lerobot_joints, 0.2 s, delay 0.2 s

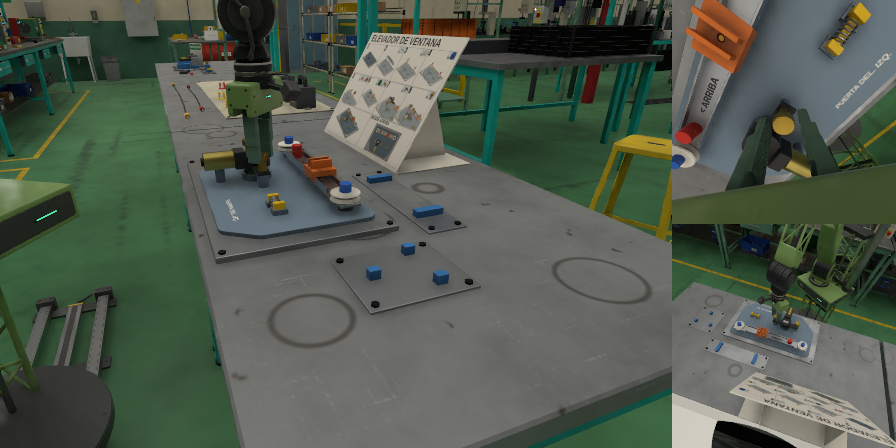R joints -17 26 124 0 30 24, 648 182 69, 0 0 -100, -13 -99 0, 35. Torso joints 561. Base. Camera 950 -549 301, -20 89 -42, 98 22 -1
{"j1.pos": -17.1, "j2.pos": 25.6, "j3.pos": 123.8, "j4.pos": 0.2, "j5.pos": 30.3, "j6.pos": 24.4, "grip.pos": 33, "t1.pos": 560.8, "forward.pos": 0.0, "left.pos": 0.0, "turn_left.pos": 0.0}

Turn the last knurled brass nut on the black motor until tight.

{"j1.pos": -17.2, "j2.pos": 25.7, "j3.pos": 123.6, "j4.pos": -0.2, "j5.pos": 30.6, "j6.pos": 0.8, "grip.pos": 1, "t1.pos": 560.8, "forward.pos": 0.0, "left.pos": 0.1, "turn_left.pos": 0.0}
